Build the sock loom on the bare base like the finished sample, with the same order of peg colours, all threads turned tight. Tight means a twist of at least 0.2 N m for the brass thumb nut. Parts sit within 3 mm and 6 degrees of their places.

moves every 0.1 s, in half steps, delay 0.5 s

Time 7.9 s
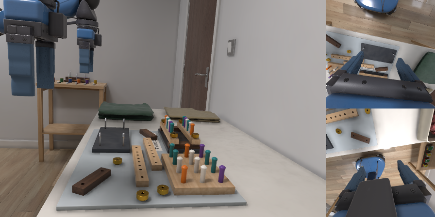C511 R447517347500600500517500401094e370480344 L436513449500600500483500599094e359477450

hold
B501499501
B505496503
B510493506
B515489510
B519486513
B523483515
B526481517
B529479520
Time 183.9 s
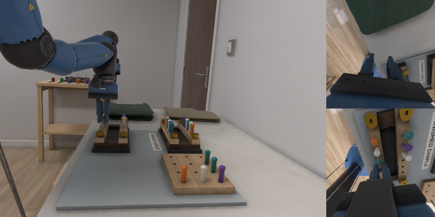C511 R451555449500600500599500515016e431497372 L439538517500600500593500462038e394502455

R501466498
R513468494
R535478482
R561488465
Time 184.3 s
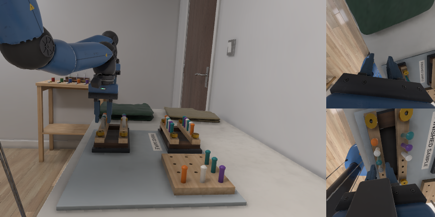C511 R451554449500600500599500515028e430497371 L439538517500600500593500462038e394502455

R590496450
R606500438
R611500437
R614500436
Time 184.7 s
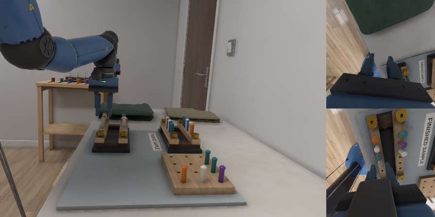C511 R453548448500600500599500515028e432498371 L439538517500600500593500462038e394502455

R614500436
R613500438
R613500438
R614498436
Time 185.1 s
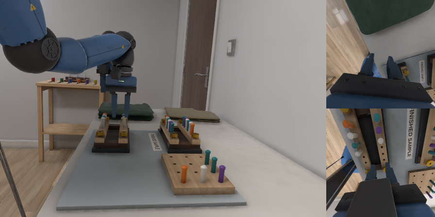C511 R470547438500600500599500515028e437499366 L439538517500600500593500462038e394502455

R614498436
R609502440
R599506446
R578516457
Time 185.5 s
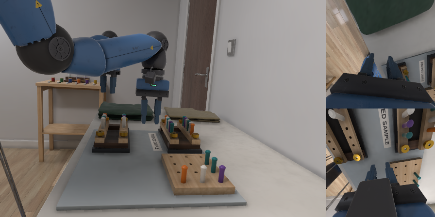C511 R498547422500600500599500515028e448498361 L439538517500600500593500462038e394502455

R553526471
R529534483
R514538492
R504536498
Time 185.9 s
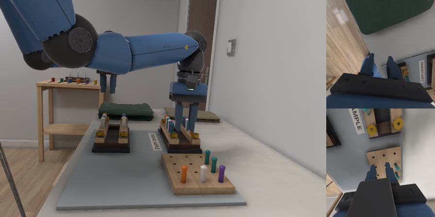C511 R523547408499600500599501515028e461493360 L439538517500600500593500462038e394502455

R500532500
R500528500
R500518500
R500510500
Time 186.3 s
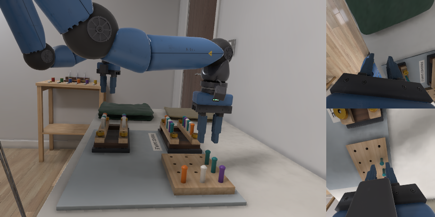C511 R533553402499600500599501515028e466490359 L440538517500600500593500462038e394502455

hold
R500502500
hold
hold
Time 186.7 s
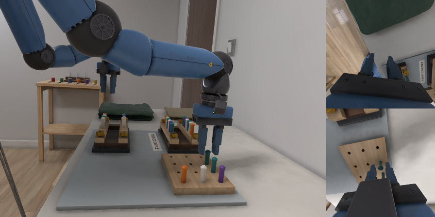C511 R534561402500600500599500515028e467489360 L439538517500600500593500462038e394502455

hold
R498498499500500500471
hold
hold
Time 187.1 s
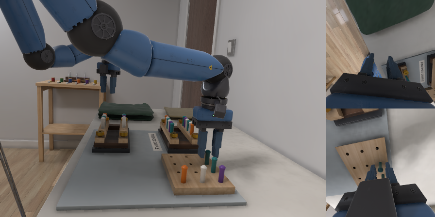C511 R534562402500600500599500515028e467489360 L439538517500600500593500462038e394502455

hold
hold
hold
R499496502
R499488502
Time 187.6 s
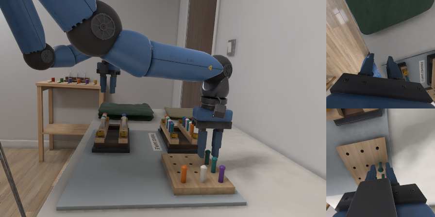C511 R534562402500600500599500515028e467489360 L439538517500600500593500462038e394502455

R500476500
R497464501
R485456509
R465456526
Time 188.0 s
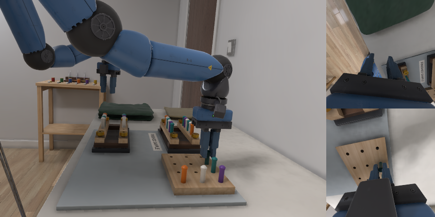C511 R534562402500600500599500515013e467489360 L439538517500600500593500462038e394502455

R439462545
R415474563
R401484573
R396492577
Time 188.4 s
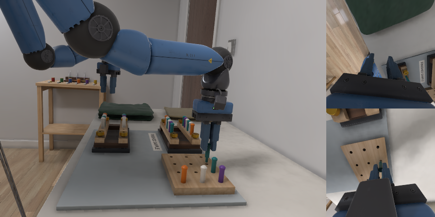C511 R533556402500600500599500515013e466490359 L439538517500600500593500462038e394502455

R396496577
R397498575
R396500577
R396502577
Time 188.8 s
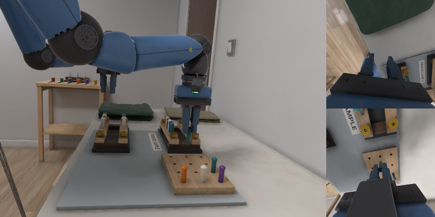C511 R515548416501600500599499515013e456494362 L439538517500600500593500462038e394502455

R401500573
R407498567
R426498555
R451500538
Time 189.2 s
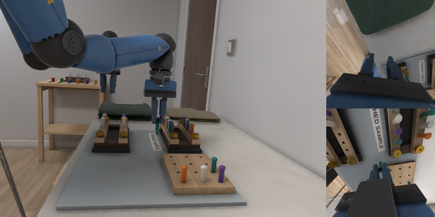C511 R495548431501600500599499515013e449495366 L439538517500600500593500462038e394502455

R471500520
R488498509
hold
R499500502
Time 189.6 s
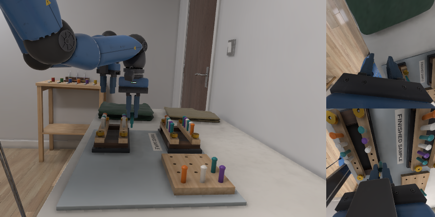C511 R474548447501600500599500515013e441494374 L439538517500600500593500462038e394502455

hold
hold
hold
hold
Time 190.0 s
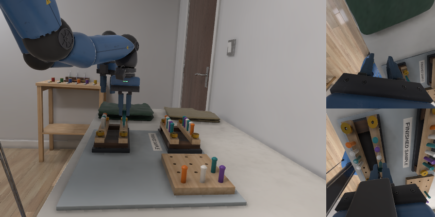C511 R469548451500600500599500515013e439493377 L439538517500600500593500462038e394502455

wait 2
R501506498
R501514498
R500518500
R498518499
R498518499
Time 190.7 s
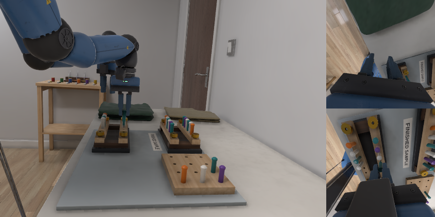C511 R469548451500600500599500515013e439493377 L439538517500600500593500462038e394502455

R500516500
R500514500
R500510500
hold
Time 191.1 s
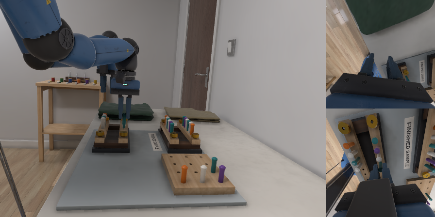C511 R469551451500600500599500515013e439493377 L439538517500600500593500462038e394502455

R500502500
hold
hold
R500500500500500500515
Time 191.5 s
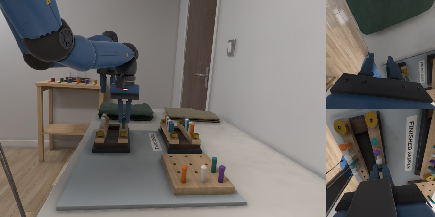C511 R469555451500600500599500515013e439493377 L439538517500600500593500462038e394502455

hold
hold
hold
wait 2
R500494500
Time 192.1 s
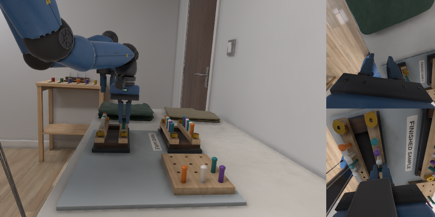C511 R469555451500600500599500515021e439493377 L439538517500600500593500462038e394502455

R500484500
R501474498
R502464497
R512466484
R531478465
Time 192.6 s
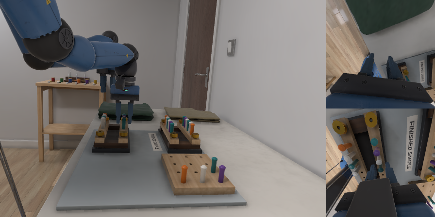C511 R469555451500600500599500515028e439493377 L439538517500600500593500462038e394502455

R554492442
R577498421
R587500408
R590500403
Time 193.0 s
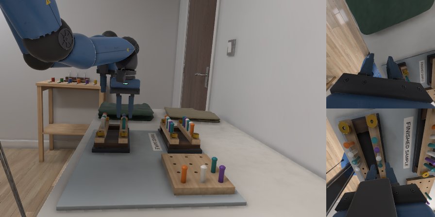C511 R469548450500600500599500515028e439493377 L439538517500600500593500462038e394502455

R589500405
R588500406
R588500406
R589500405
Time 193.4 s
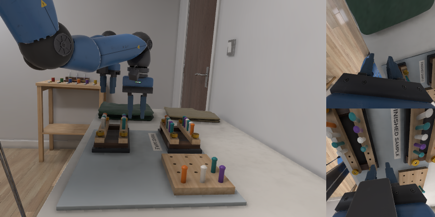C511 R483547436500600500599500515028e442496369 L439538517500600500593500462038e394502455

R589500405
R589500405
R587502408
R585508411
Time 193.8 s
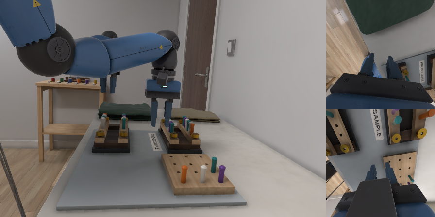C511 R505547412500600500599500515028e448499357 L439538517500600500593500462038e394502455

R572516425
R551526447
R532534468
R517536484
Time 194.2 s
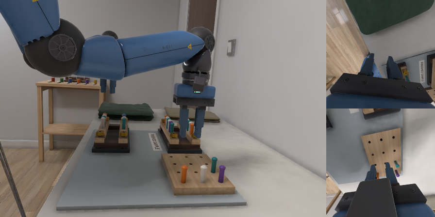C511 R522547393500600500599500515028e454499352 L439538517500600500593500462038e394502455

R506536494
R501534498
R498528499
R500520500
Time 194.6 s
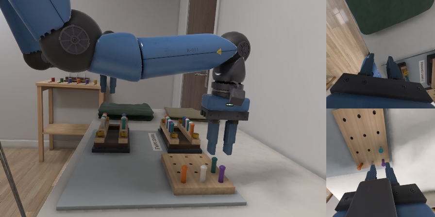C511 R537553378500600500599500515028e463495347 L440538517500600500593500462038e394502455

R500510500
R500504500
hold
hold
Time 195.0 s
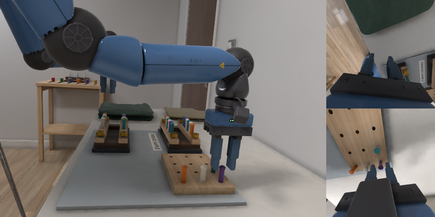C511 R537559377500600500599500515028e463495347 L439538517500600500593500462038e394502455

hold
hold
R500500500500500500471
hold
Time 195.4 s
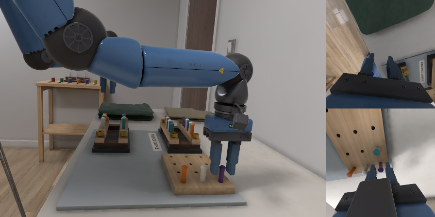C511 R537562377500600500599500515028e464495347 L439538517500600500593500462038e394502455

hold
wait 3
R498494499
R498488499
R498480499
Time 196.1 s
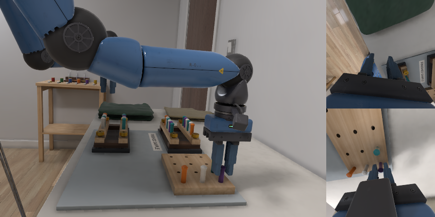C511 R537562377500600500599500515014e464495347 L439538517500600500593500462038e394502455

R497470501
R487462510
R467456527
R442456544
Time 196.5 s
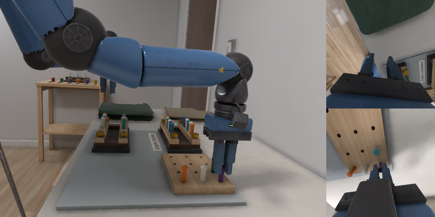C511 R537561377500600500599500515013e463495347 L439538517500600500593500462038e394502455

R417458562
R401464573
R397474575
R399484576
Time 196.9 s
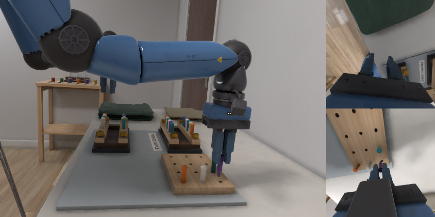C511 R535554379500600500599500514013e462496347 L440538517500600500593500462038e394502455

R399492576
R399498576
R398500578
R396500577
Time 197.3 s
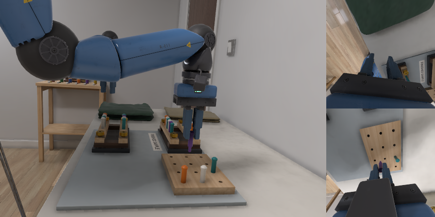C511 R514545395501600500599499515013e449501350 L439538517500600500593500462038e394502455

R396502577
R398502578
R398504578
R403510574
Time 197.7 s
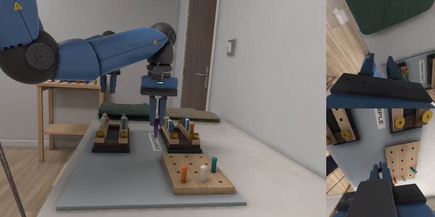C511 R492544412501600500599499515013e440503354 L440538517500600500593500462038e394502455

R411514568
R429514555
R450512540
R471508524
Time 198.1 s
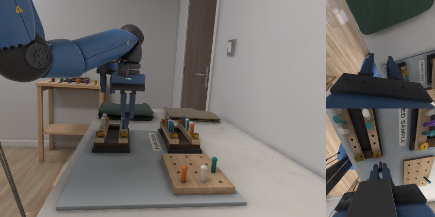C511 R469544429501600499599499515013e434502359 L439538517500600500593500462038e394502455

R487502510
R496500502
hold
hold
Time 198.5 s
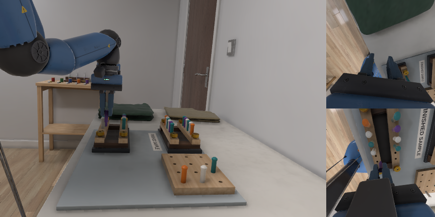C511 R453547441500600500599500515013e430500366 L439538517500600500593500462038e394502455

hold
hold
hold
hold
hold
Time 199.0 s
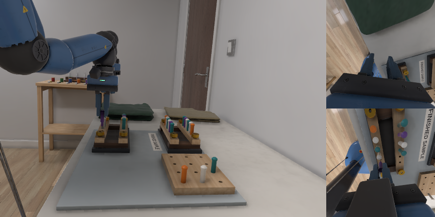C511 R452548443500600500599500515013e430500367 L439538517500600500593500462038e394502455

R500506500
R500514500
R500518500
R500518500
R500518500
R500516500
R500514500
R500512500
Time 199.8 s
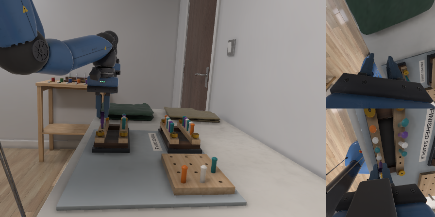C511 R452549443500600500599500515013e430500366 L439538517500600500593500462038e394502455

hold
hold
hold
R498500499500500500515
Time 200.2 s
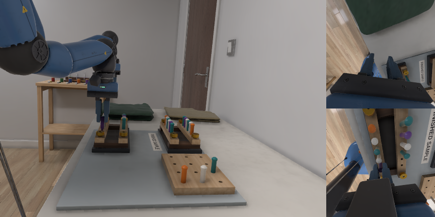C511 R452553443500600500599500515013e430500366 L439538517500600500593500462038e394502455

hold
hold
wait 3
R500494500
R500484500
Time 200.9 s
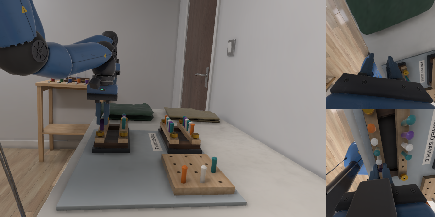C511 R452555443500600500599500515013e430500366 L439538517500600500593500462038e394502455

R500472500
R501462498
R516466486
R536482468
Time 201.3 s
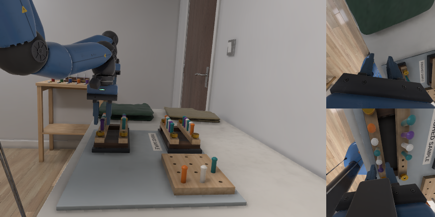C511 R452555443500600500599500515028e430500366 L439538517500600500593500462038e394502455

R559494447
R580498427
R595500415
R598500413
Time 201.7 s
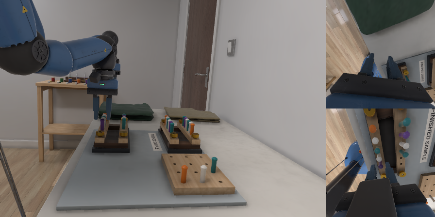C511 R452549443500600500599500515028e430500366 L439538517500600500593500462038e394502455

R597500414
R596500413
R596500413
R598500413
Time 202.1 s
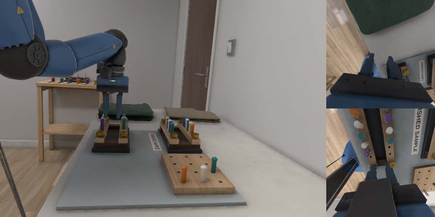C511 R464547432500600500599500515028e433502360 L439538517500600500593500462038e394502455

R600500414
R600500414
R596502416
R591508420
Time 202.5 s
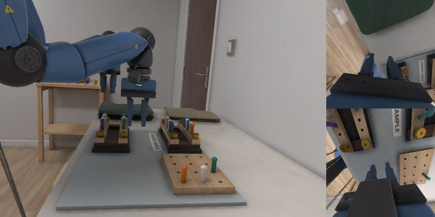C511 R488547410500600500599500515028e438504350 L439538517500600500593500462038e394502455

R578516431
R556526450
R535534470
R518538485
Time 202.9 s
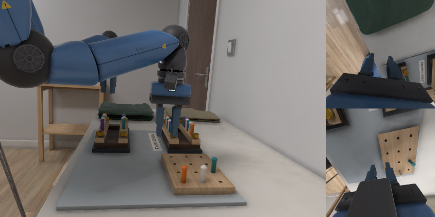C511 R510547390499600500599500515028e446503346 L439538517500600500593500462038e394502455

R508538495
R503534499
R500526500
R500518500
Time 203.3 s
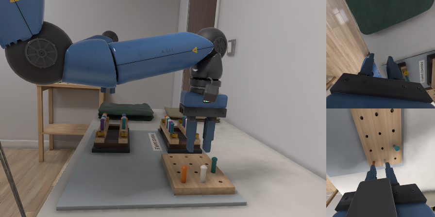C511 R524551378499600500599501515028e452501344 L440538517500600500593500462038e394502455

R498512499
hold
R500500500
hold
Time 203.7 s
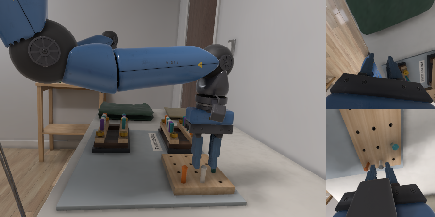C511 R526559376500600500599500515028e453501344 L439538517500600500593500462038e394502455

hold
hold
R500500500500500500471
hold
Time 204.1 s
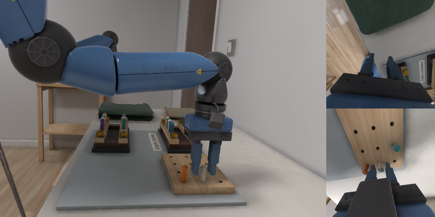C511 R526562376500600500599500515028e453501344 L439538517500600500593500462038e394502455

hold
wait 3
R498496499
R498488499
R500478500
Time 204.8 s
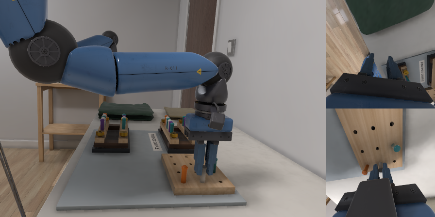C511 R526562376500600500599500515014e453501344 L439538517500600500593500462038e394502455

R500466500
R493456507
R481454523
R463462545
R440472571
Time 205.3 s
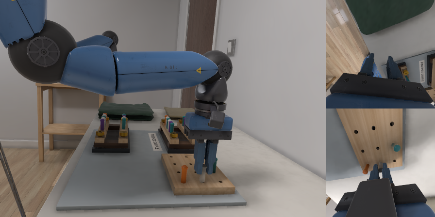C511 R526561376500600500599500515013e453501344 L439538517500600500593500462038e394502455

R427482589
R421490595
R421496595
R421500595
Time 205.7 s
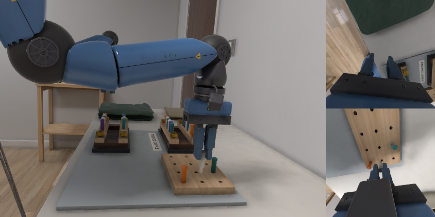C511 R523551379500600500599500515013e451501345 L440538517500600500593500462038e394502455

R421500597
R421500597
R420500596
R420500596
